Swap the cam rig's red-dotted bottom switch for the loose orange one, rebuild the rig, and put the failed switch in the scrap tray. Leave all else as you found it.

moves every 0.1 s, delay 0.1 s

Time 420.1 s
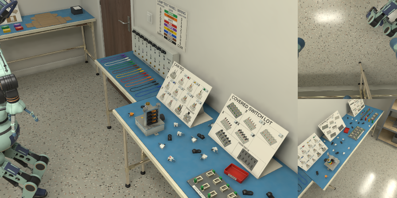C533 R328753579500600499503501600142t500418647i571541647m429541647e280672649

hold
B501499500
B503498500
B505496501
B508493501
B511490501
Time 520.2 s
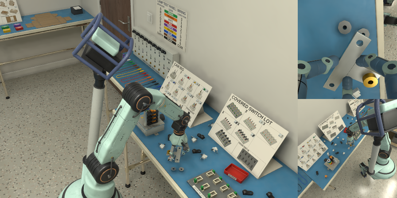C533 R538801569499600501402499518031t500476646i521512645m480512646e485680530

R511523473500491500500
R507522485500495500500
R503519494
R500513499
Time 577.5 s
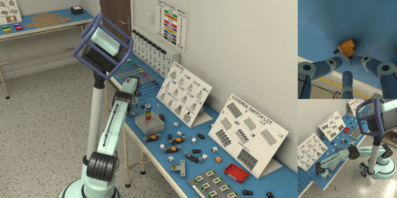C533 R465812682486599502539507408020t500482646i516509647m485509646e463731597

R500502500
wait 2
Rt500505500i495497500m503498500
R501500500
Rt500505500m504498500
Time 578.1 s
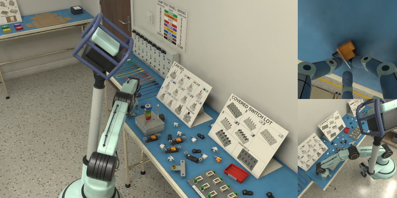C533 R465814683486599502539507408018t500483646i515508647m485509646e463732597

R501501500t500505500i495497499m504498500
R501501500t500505500i495497500m504498500
Rt500505500m504498500
Rt500505500i500501500m504497500
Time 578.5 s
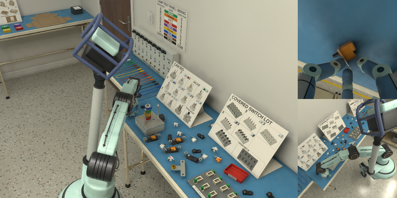C533 R465814683486599502539507408006t500489647i509505647m490506646e463732597

Rt500505500i501501499m499500500
R500500500t500504498i493496496m505497497
Rt500506496i487492493m509495494
R500498500t500508494i483489490m513492492
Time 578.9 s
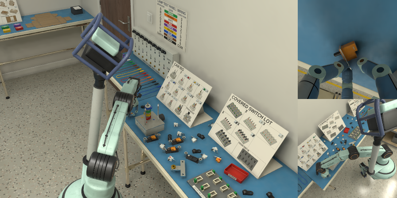C533 R465814682486599502539507408003t500494647i510506647m491505646e463732597

R500488500t500505496i489493494m508496495
R500476500
R500471500
R502469498500497500500t500506497
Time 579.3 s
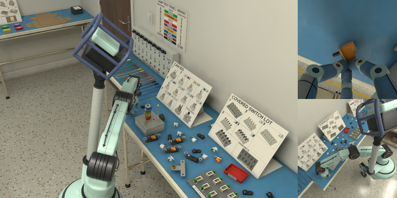C533 R465809682486599502539508408000t500493646i508504646m493503645e463730597

R509467490502486500500
R518464482504474499500
R525462475504465498500m508497495
R527464472504460498500t500508496i488493493m510496494
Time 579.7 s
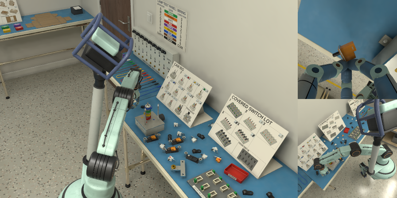C533 R470794678487599503557510419000t500493646i508504646m493503645e465720592

R528464471505458498500t500509495i487493492m511495493
R528463471505457498500i486492492
R528464471504458498500
R529464471504457498500
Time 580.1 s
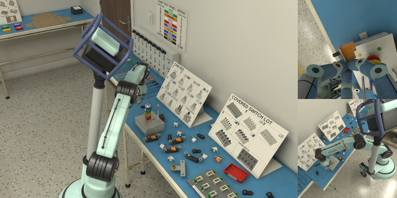C533 R482778666489599503594511468000t500493646i507504646m493503645e470705580

R530466470504455498500
R531471469503454498500
R534482465503453498500
R536493463503452498500
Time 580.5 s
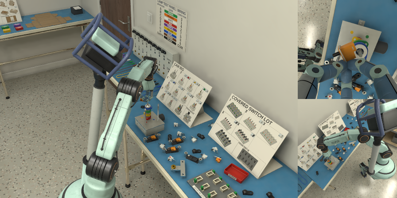C533 R495764652491600502594508535000t500493646i507504647m493502645e475695569

R536505464503454498500
R535515464503456498500
R534520465503459498500
R534523465502459498500
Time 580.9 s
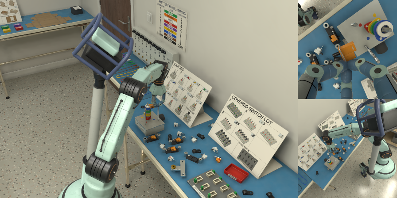C533 R511765636493600502549502587000t500493646i507504647m493502645e479689557

R533523466502460498500
R534524465502459498500
R534524465502459498500
R535524465501459498500
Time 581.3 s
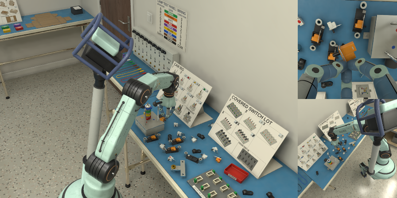C533 R526776621495600502490498600000t500493646i507504647m493502645e484687550

R534523465501459498500
R533524465501459498500
R533523466501460498500
R534523466501460498500
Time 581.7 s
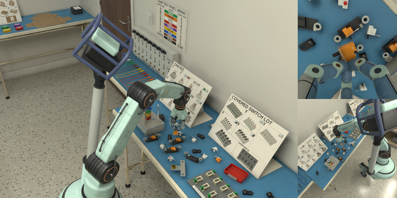C533 R541786605497600501434497575000t500493646i507504647m493502645e490688545

R534523466501460498500
R532525466500460498500
R524525475500470498500
R515527484500481498500
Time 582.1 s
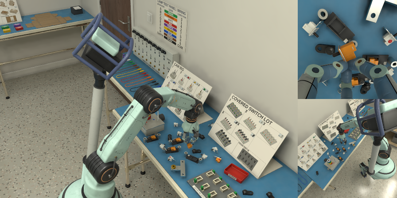C533 R556797590499600501403498524000t500493646i507504647m493502645e498692542

R507527493500491499500
R502525498t500507497i489492493m509496495
R501514500500499499500t500506497i490493494m508497496
R500504500i491493494
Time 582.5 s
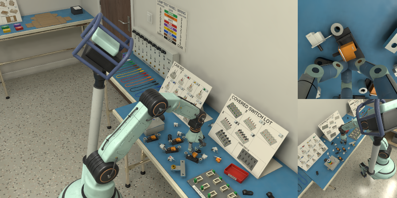C533 R560808586499600500400499506000t500493646i507504647m493502645e503697543

hold
hold
R499504500497495501500
R498507500494491502500
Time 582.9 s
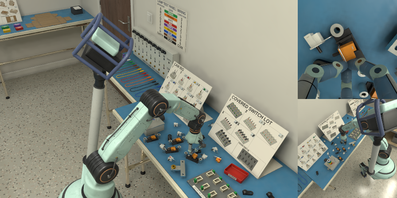C533 R560809586500600500400500506000t500493646i508504647m493502645e503697543

R499508501495493501500
R500507500
R500506500
R500506500
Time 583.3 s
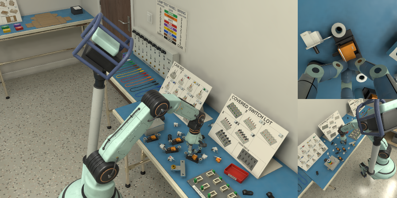C533 R560812586499600494400499497000t500493646i508504647m493502645e505700546

hold
hold
R500503500t500503498i495497497m504499498
Rt500501500i499500500m500500501
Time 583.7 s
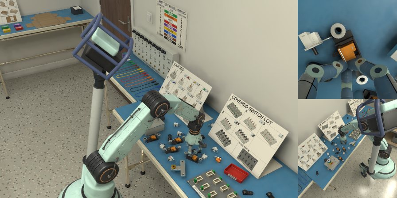C533 R560813586499600494400499497000t500493646i508504646m493502645e505700546

Rt500498500i502501500m498501500
Rt500496500i504502500m496502500
Rt500492500i507504501m493505500
Rt500491500i508505501m492507501
